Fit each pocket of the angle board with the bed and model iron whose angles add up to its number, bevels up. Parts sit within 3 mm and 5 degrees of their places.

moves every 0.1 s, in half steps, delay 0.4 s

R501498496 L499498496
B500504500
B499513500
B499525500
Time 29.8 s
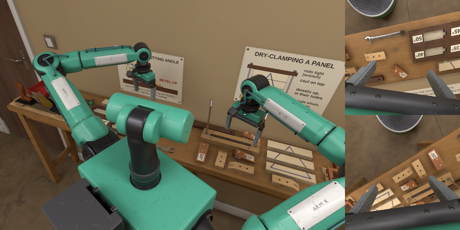C538 R569648413500600500426500568110e619607335 L466650485499600500426500568110e379600452

R491498503 B499536500
L492502506 B498546500
B497554500
B497560500
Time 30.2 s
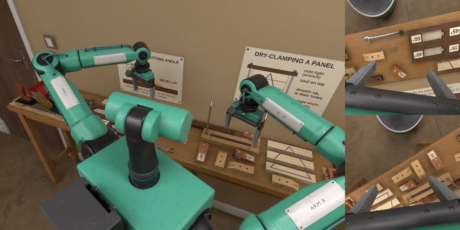C538 R567648414500600500426499568110e617607337 L464650486499600500426499568110e377601454

B498562500
B498562500
B497559500
B497554499
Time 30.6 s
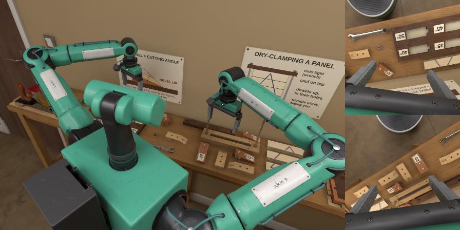C538 R547648431500600500426500568110e597607354 L444650503499600500426499568110e357601471

B498546500
B499537500
B499525500
B499513500
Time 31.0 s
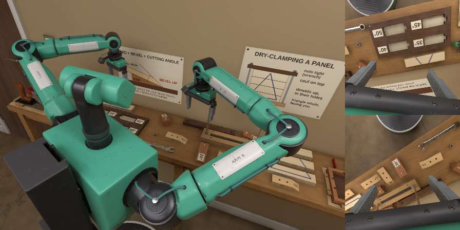C538 R529648447500600500426500568110e581607367 L426651519499600500426500568110e341600484

hold
hold
hold
hold
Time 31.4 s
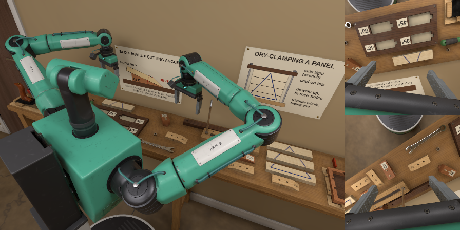C538 R518648456500600500427500568110e568607377 L415651528499600500426500568110e329600495

hold
hold
hold
R503498490500502500500 L496498493500500500497
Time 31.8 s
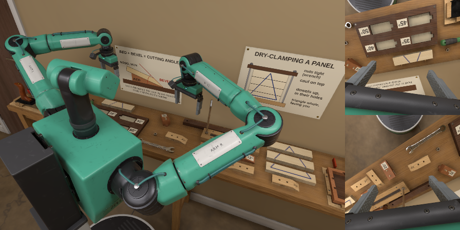C538 R518648456500600500427500568110e567607379 L415650528499600500426500568110e328600495

R511496470500510500500 L472500483499496502500
R519492445500518500500 L447506473499494502495
R524488430500524500500 L443524474498494501500
R527488427500524500500 L447542482497492503500
